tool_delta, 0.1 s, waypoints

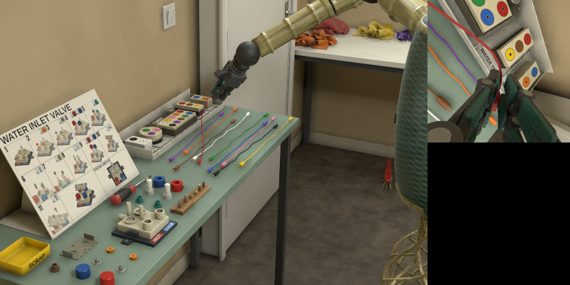R 18 798 2223, -43 79 43, -15 -53 84, 10. Base. Camera 906, 0 41 91, 100 0 0

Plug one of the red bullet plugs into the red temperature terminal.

R518513510486511522490 B500500500
